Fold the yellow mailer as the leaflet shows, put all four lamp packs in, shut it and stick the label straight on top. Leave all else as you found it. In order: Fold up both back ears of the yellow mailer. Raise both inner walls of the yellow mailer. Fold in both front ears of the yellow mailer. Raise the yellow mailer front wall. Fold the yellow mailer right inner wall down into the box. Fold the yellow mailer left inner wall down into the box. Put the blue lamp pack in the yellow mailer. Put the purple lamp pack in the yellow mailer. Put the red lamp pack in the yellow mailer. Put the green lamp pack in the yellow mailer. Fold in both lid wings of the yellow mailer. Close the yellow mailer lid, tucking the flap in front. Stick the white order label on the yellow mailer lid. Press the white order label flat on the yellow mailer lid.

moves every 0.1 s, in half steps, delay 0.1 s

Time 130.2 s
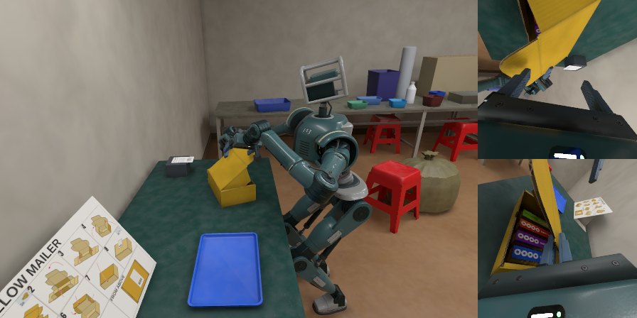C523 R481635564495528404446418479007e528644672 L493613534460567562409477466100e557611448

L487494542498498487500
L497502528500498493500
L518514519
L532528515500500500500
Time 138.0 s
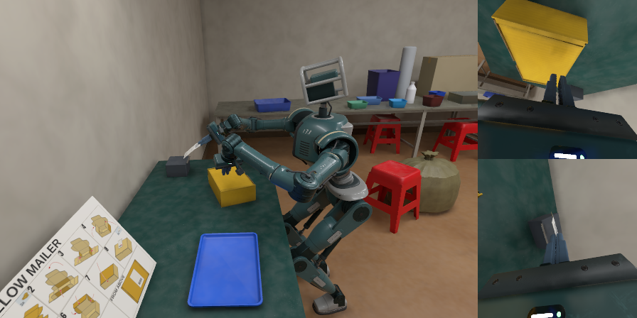C523 R446626591414550492450414496000e516623663 L481635522482582554405500468006e549616454

R578500426502488499500
R576498427500488500500
R578498426500488500500
R576500427500488500500e483480454
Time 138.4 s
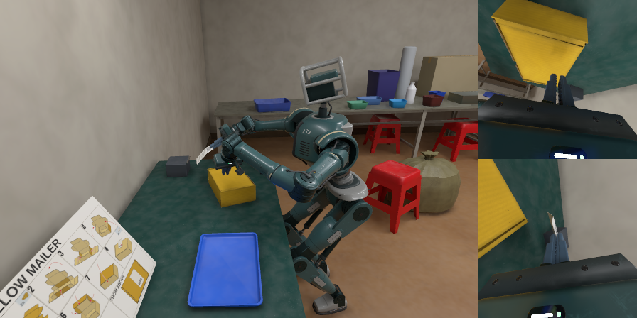C523 R463625574415550484450414490000e512623655 L481635522482582554405500468006e549616454

R578500426500486500500e484454458
R577500429500488500500e484434455
R568500437500490500500e489442452 Le500500500
R556500448500490500500e494454456
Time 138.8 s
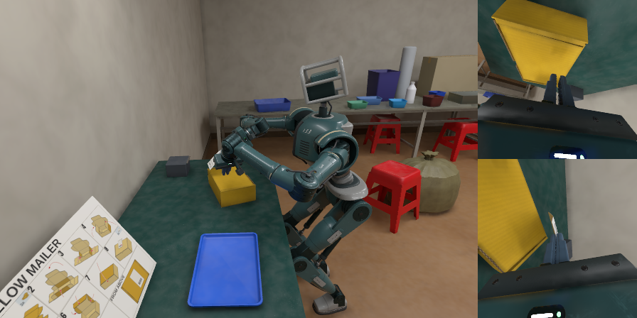C523 R480625558417550476452413486000e508614644 L481635522482582554405500468006e550616454

R539500464499492498500e497470471
R523500477e499474481
R512502489500498500500e500484490
R506500494e499498496
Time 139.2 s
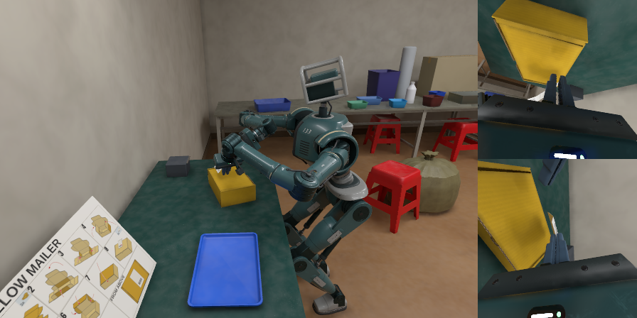C523 R487625551418550472453413484000e508606637 L481635522481582554405500468006e550615453

hold
hold
hold
R498524497500498500500
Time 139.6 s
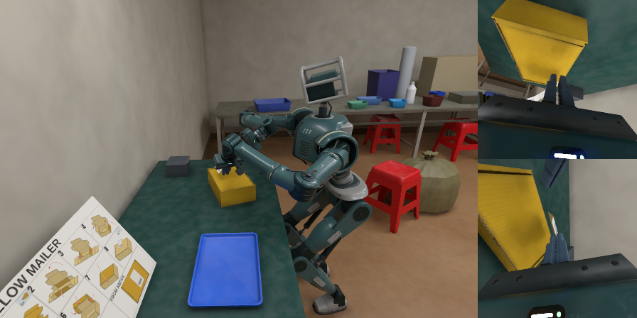C523 R488625551418550472453413484000e508606636 L481635522481582554405500468006e550615453

R497546495
R498546497
R502536499
R509532503
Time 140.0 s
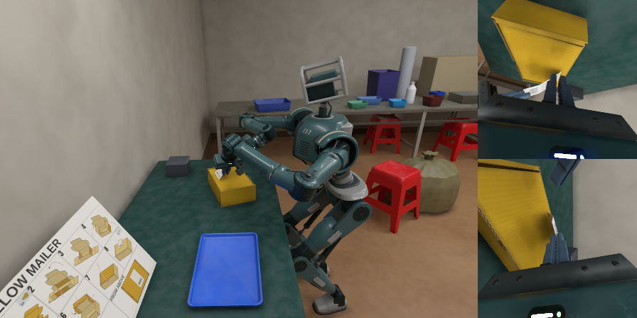C523 R487633550418550471453413484000e507610636 L481635522481582554405500468006e550615453

R513532505
R516534506e500500500
R516534506e500488500
R516532506e498498501
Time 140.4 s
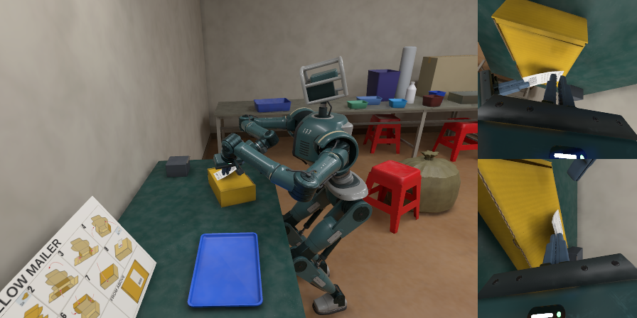C523 R490640551418550471453413484000e507612637 L481635522481582554405500468006e550615453

R512530504e499508498
R509526503e499506498
R506520501502500499513e499500498
Re499494498
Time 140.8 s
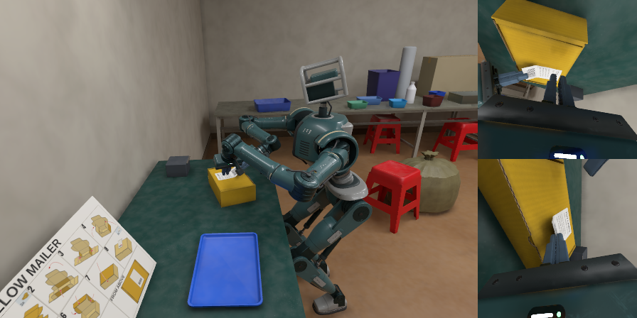C523 R492647552418550471453413484000e507613636 L481635522482582554405500468006e550615453

R503500501
R503498501
hold
hold
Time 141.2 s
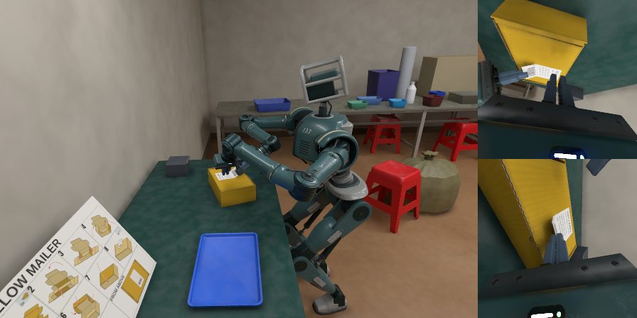C523 R493647552418550471453413483004e507612636 L481635522481582554405500468006e550615453

hold
hold
hold
R511496505e500488500 L489508534
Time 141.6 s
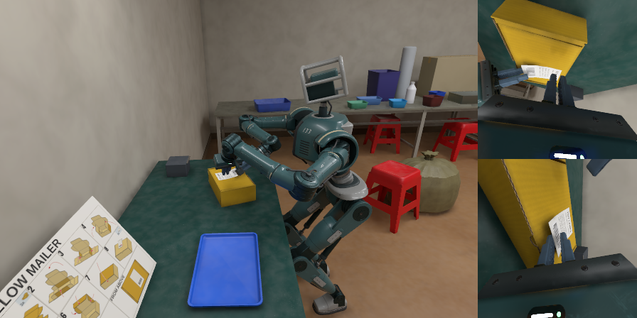C523 R493647552418550471453413483013e507612636 L481635522481582554405500468006e550615453

R523494509e501476494 L479518569
R539490515e500458493 L477520583
R547482519500500500537e503444491 L477516573
R521458531e508444523 L482516563
